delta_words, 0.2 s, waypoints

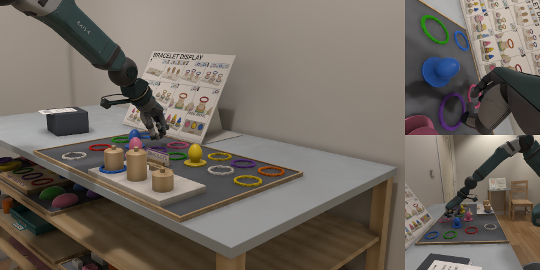R -118 299 1219, 31 94 -11, 30 2 95, 5, tips 17 32 106, 18 62 108, 6 44 74. Base. Camera 1135, 0 23 97, 100 0 0

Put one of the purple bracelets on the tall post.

R right 2 down 13 away 7 tipaway 1 ccw 1 tipright 1 open 1t500500500i500500500m500500500 B500500500
